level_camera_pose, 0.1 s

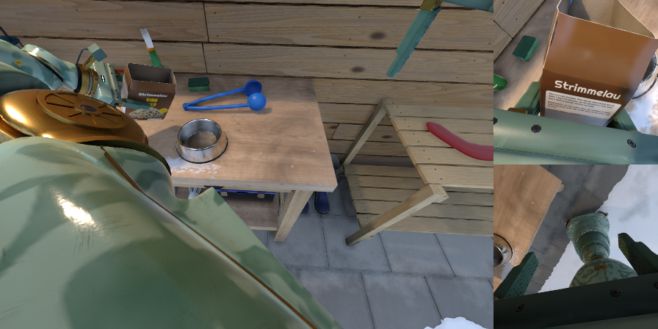R 241 134 214, 0 100 0, 67 0 -75, 110. L -308 353 506, 57 64 52, 33 41 -85, 66. Camera 1431, 0 81 58, 100 -1 0
R560534303500600500567500425110 L423588376557564552533541415066

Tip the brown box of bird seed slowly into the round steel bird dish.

L423588377556564553531543415063
